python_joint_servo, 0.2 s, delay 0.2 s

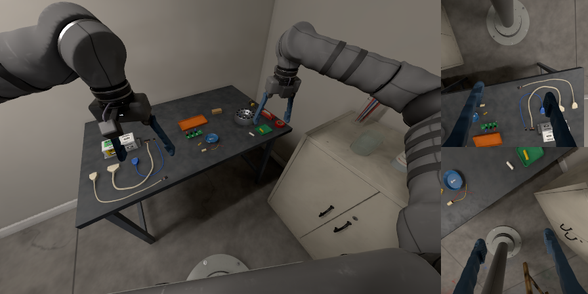R joints 99 48 -86 95 141 -125 93, 547 -270 274, 0 0 -100, -2 -100 0, 113. L joints 106 45 -82 123 -113 124 -141, 391 159 317, 0 0 -100, -2 100 0, 117. Camera 98 -10 626, 68 -8 -73, -12 -99 0
right.servo_j([1.727, 0.834, -1.496, 1.653, 2.459, -2.178, 1.616])
right.gripper.move(0.113)
left.servo_j([1.847, 0.778, -1.423, 2.141, -1.971, 2.169, -2.468])
left.gripper.move(0.117)

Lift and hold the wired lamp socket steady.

right.servo_j([1.699, 0.631, -1.514, 1.352, 2.371, -2.083, 1.702])
right.gripper.move(0.033)
left.servo_j([1.730, 0.581, -1.499, 1.855, -2.101, 2.075, -2.245])
left.gripper.move(0.044)
